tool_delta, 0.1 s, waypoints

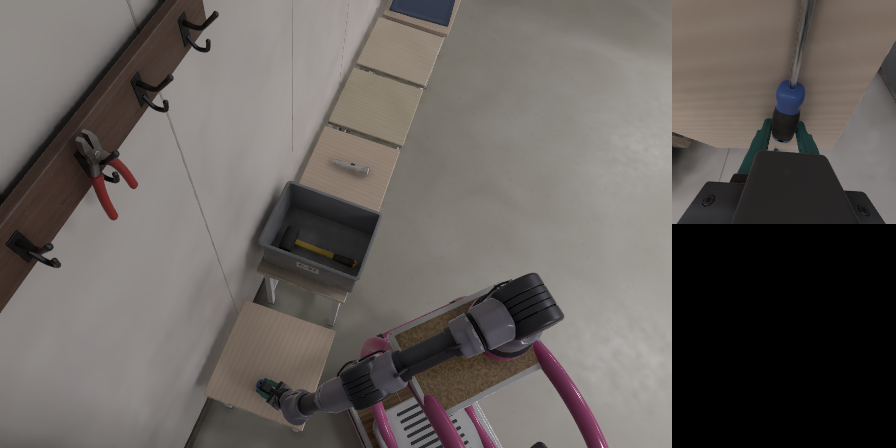R -118 1820 274, -52 77 37, -57 1 -82, 33. Camera 2287, 7 89 45, 100 -8 0

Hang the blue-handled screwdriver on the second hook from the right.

R499501499500500500493
